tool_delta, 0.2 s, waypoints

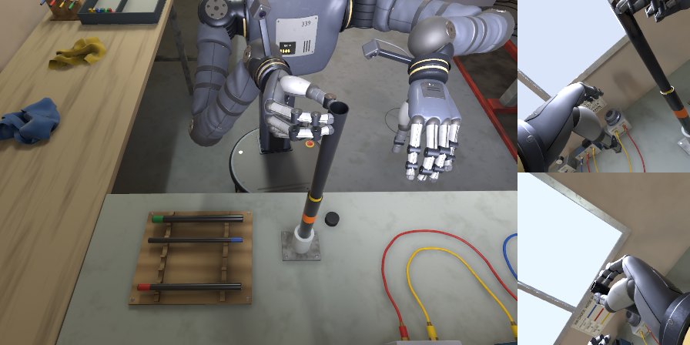R 92 288 288, 79 -17 -59, -60 0 -80, 19, tips 16 28 124, 24 61 125, 6 62 125, -9 40 59, -20 38 54. L 254 420 313, -9 87 -49, 16 50 85, 96, tips 15 12 123, 21 -106 124, 4 -106 125, -13 -107 122, -28 -104 102. Base. Camera 1530, -1 83 56, 100 1 0

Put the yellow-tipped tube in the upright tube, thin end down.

R470500496500500500485t503526491i498487495m499488495r500500500l501500500 L500500500
